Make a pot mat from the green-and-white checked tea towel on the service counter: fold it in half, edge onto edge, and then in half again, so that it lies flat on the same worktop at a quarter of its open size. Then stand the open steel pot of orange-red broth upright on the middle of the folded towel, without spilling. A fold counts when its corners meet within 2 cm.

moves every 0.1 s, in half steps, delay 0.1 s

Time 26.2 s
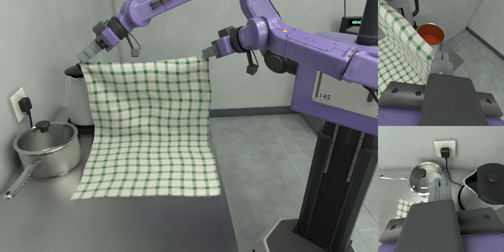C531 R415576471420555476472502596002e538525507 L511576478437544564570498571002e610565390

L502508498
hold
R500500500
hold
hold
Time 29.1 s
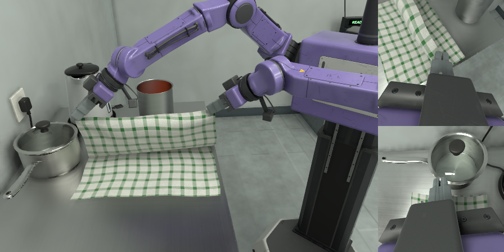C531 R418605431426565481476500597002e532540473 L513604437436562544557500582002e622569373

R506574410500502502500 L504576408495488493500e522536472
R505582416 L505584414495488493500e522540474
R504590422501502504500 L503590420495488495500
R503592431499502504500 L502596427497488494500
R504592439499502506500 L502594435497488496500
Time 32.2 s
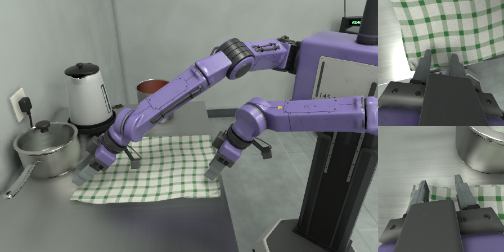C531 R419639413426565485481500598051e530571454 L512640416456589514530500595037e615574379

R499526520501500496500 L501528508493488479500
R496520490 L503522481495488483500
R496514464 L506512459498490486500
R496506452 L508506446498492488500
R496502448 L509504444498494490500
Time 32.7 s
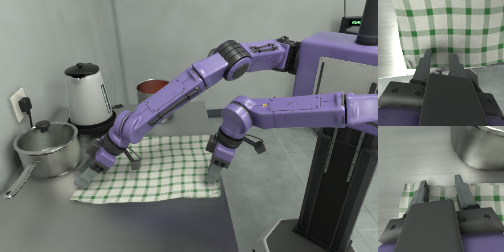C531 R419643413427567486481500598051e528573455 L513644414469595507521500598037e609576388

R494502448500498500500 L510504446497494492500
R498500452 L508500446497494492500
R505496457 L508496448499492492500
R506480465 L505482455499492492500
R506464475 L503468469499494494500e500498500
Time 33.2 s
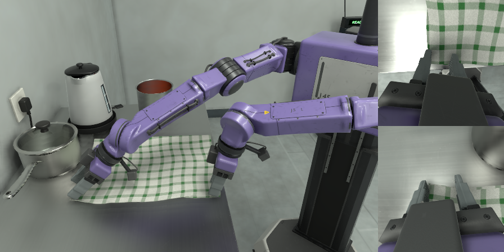C531 R418643402427567486480500598051e526585456 L514644402475597504516500599037e610576386

R518440497499506496500 L502464486500504498500e502494498
R538422522500520490500 L501472496501516504500e508496487
R566416546502530486500 L502482502501528508500e513500480
R589428563503538483500 L503486504502532510500
R603446577501540482500 L503490506504534510500
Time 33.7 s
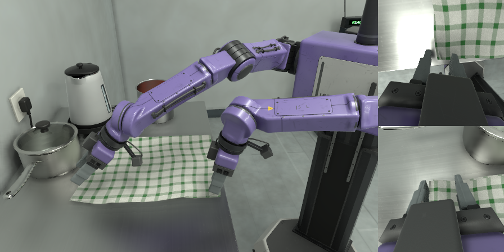C531 R426629405430571494492501600051e531572453 L515638399474596507525500597037e611575385

R606462582501542482500 L499492508504534510500
R607474586501542482500 L497492509504534512500
R609482588501542482500e574422506 L498492511506534511500
R613486587499542482500e562420522 L502494510506534511500
R615490585499542482500e552420536 L502494510508534511500
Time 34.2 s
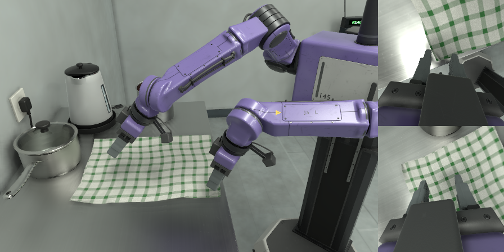C531 R449621423441580513522500597051e550549450 L515637401470594517549500587037e614577381

R613494585497542484500e543424544 L502494510508534511500
R613498585497542484500e538430551 L500494510508534513500
R613502585498542486500e533434557 L500496510508532513500
R613506583498542488500e528440562 L500496510510532513500
R613510583498542488500e528448558 L502496510510534513500
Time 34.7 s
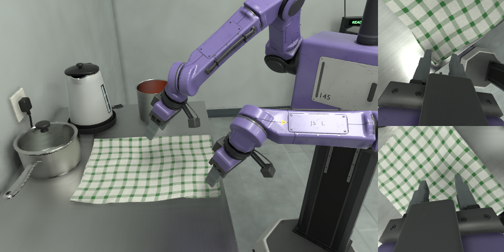C531 R476621443458586528554499584051e562530462 L515635404468589532572501569037e616583377

R613514583500542488500e527456552 L500496510512534512500
R611520584498542490500e532462546 L500498512512534512500
R610526582497542494500e532466546 L500500512512534514500
R606536578494538499500e537472541 L502502512512532514500
R601544573489534506500e537476539 L502502510513532516500
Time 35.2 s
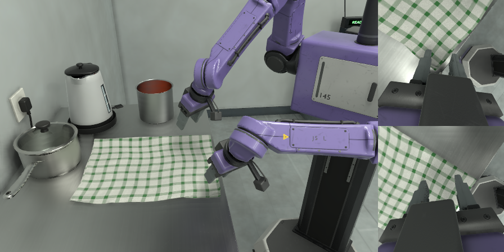C531 R498625459472589536575497566051e568522471 L515635406470583547586503550037e615588378

R581554562485528510500e532486521 L501504508512530514500
R562562547486522512500e515496506 L499506506512526512500
R537552527489516508500e501502494 L498506502508518509500
R518530511e495502495 L498504500
R505510503e496500499
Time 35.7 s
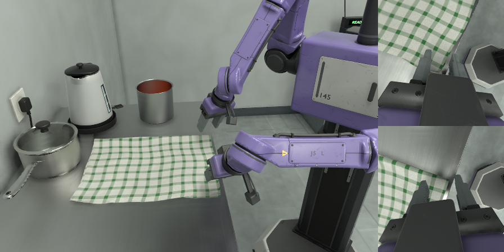C531 R513636470471590533586508551051e574520475 L515636407473576559594508533037e614593381

R502502502500500500500e498500502
hold
hold
L517516505
L534532511
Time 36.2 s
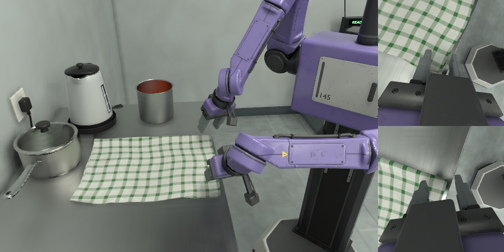C531 R513637470472590533586509551051e574520474 L515636407473576559594508533037e614594380

L536542508
L524540500
R500498500 L513528490
L509516482
L509506478
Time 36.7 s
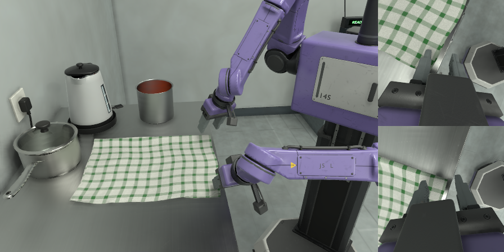C531 R513636470472590533586509551051e574520475 L520644407472576559594508533037e619597375

L512502476
L512500474
L510498476
L507486483e505498493
L499472494e498496500
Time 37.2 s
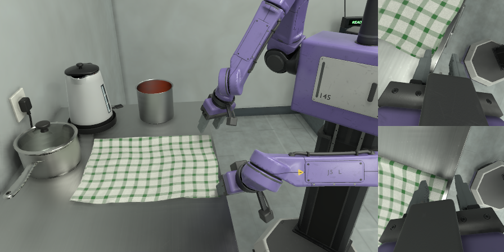C531 R513636470472590533586509551051e574520475 L523644402473576559594508533037e621598373

L471468519
L444474541
L447486539
hold
L493498505
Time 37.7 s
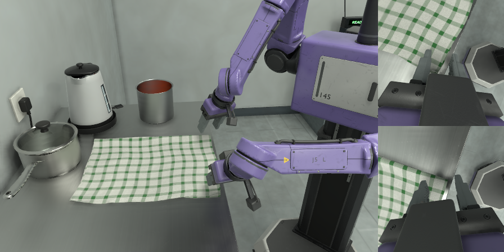C531 R513637470472590533586509551051e573519474 L515639407473576559594508532037e614595380

hold
hold
L500500500
hold
R498512498500500500478 L498508500
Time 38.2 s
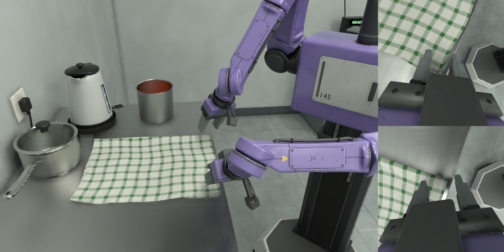C531 R513636470472590533586509551051e573519474 L515639407473576559594508533037e614595381

R499532492 L500522500
R498546490 L500532498
R497546492 L500532498
R497534496 L498524500
R500520500 L500516502
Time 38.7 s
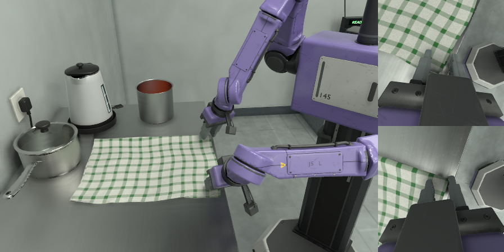C531 R512644468472590533586509551029e570523468 L515644407473576559594508533037e613596382

R502510502
hold
hold
R500508502500500498490 L500508502500500498464
R500506502500500498490
R498506500500500500490
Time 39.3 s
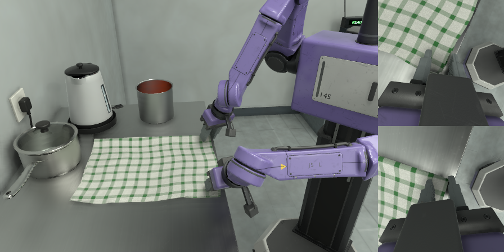C531 R513645469472590533586509551025e570524466 L515644407473576559594508533033e613597382

R496504501500500500491
R498504500500500500492
R498506502500500498495
hold
hold
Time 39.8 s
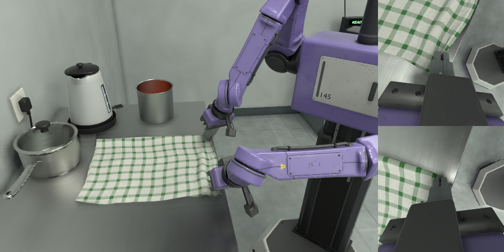C531 R512645468471590532586509551003e570524466 L515644407473576559594508533004e613597382

hold
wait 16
R500506502502500500500
hold
hold
hold
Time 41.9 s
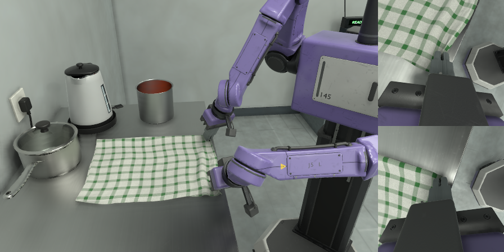C531 R513645468471590532586510551003e570524466 L515644407473576559594508533004e613597382

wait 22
L498504498
R498504502
hold
hold
hold
Le500510502
L498504500
R500502502 L498500500e497520507
R496482501504496499500 L495480497502496500500e500504500
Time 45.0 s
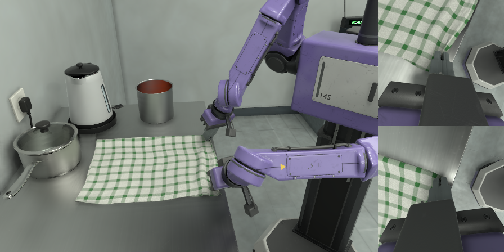C531 R512645468471590532586509551002e570525467 L515644407473576559594508533003e613598383

R489454498506490499500 L489454494504492499500e499486496
R479422493508482501500 L488422490508486499500
R472402488510478500500e522466563 L490402489510482498500
R457392483512476502500e513470559 L496392486510480498500
R442392477514478502500 L499394484510480498500
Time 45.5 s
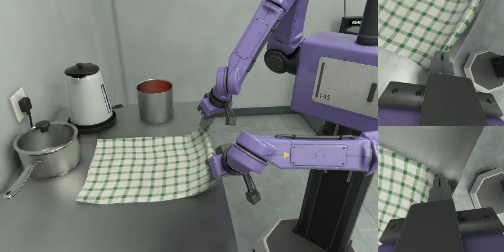C531 R509631467468588534580506560002e574520474 L513631406468573560591505541003e614595381

R427398471514478502500 L503400483512480498500
R419400464512478502500 L508402485512480498500
R417404461511478504500 L508406487510482500500e522470472
R416408457508478509500 L507408491509482503500e524472476
R414412453506480511500 L505412491507484505500e521474480
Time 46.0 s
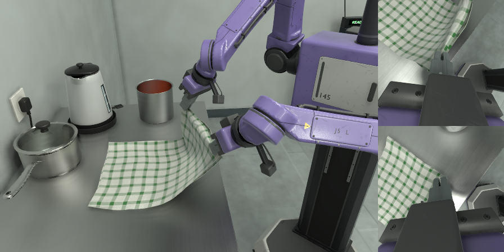C531 R492609460460585535568502573002e572517482 L514609402460569560584501555003e618586374

R413416447504480512500 L501414494507482505500e520470483
R412420441504480510500 L497418496507484505500
R411422437504480510500e451514488 L494422499507484505500
R413424435504480512500e449518484 L488424502505484507500
R412428433504480512500 L484426503505482507500
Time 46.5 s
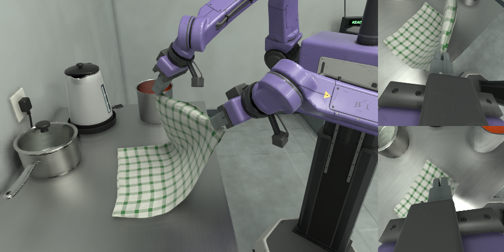C531 R471589446448580531555503584002e561519480 L513588401448564557575502566003e622577371

R414430429502480512500 L478428503505482507500
R411430427502480512500 L472430504505484505500
R411432425500480512500 L464434506505484505500
R409434425500480512500 L457434507505484507500
R407438426500480512500 L447436511505484507500
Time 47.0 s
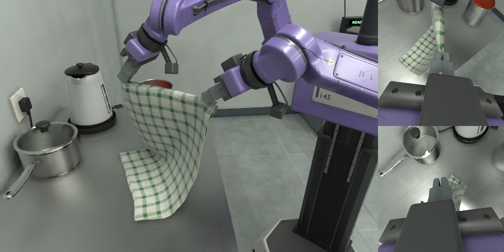C531 R453574432439576524543506590002e551526475 L508574402439559553567502574003e621571374

R406440432500480512500 L439436514503484508500
R408446456500480510500 L434442531503482508500
R415454489499480508500 L435452551503482508500
R444470527499484506500 L456468568503484506500e475486549
R476484554499486504500 L484484576503488504500
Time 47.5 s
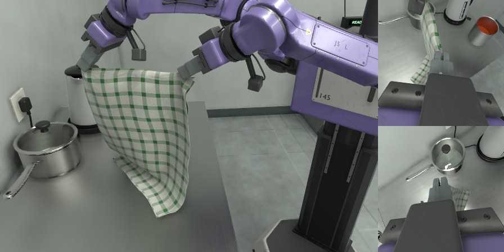C531 R434563422432572515529508595002e535543466 L494562408430554547557502582003e612563390

R505494568501490504500e534414574 L508496576503490504500
R521502578500490502500 L521506582503492504500
R525514595502488500500 L525516595503492504500
R524526612501488496500 L524528612502492502500
R522540622503488493500 L524538622504490499500e517476493
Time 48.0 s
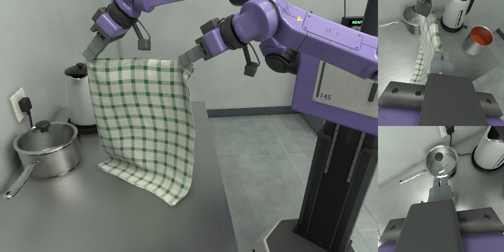C531 R435563439429570509520508598002e540529482 L496562427425552542550503586003e614561387

R523548620503490491500 L526546621504492499500e507472507
R524556614505490491500 L526554613504492499500e503470518
R525564605503492491500 L525562605502492500500e500468526
R524574599503492491500e527484552 L522570600502492500500
R519582594503492491500e533484515 L519582596502492498500
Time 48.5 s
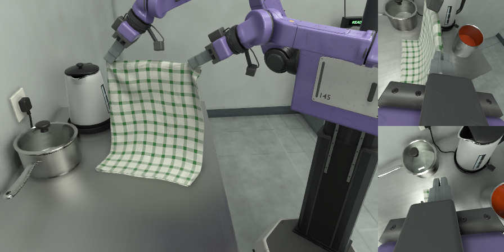C531 R440574464433574505513505599002e547520503 L501574452423551538544501590003e616555389

R518590588503492491500e527488492 L518590586504492497500e489476548
R516596576503492491500e511496494 L518598576504492497500e486482551
R514604565503492491500e491504506 L516604562502492498500e482494550
R511604553503492491500e477510510 L512604551502492498500e473522535
R507598541503494493500e471514507 L508598539500494498500e467554511
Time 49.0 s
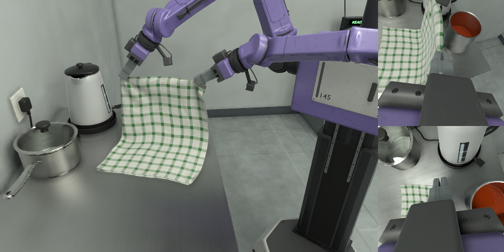C531 R444595482437578502506503600002e551518505 L505595470421552534539499592003e613550399

R504574526501496496500e474512502 L504574526502494498500e471562497
R504542510 L502540512e483542495
L502512502
hold
hold
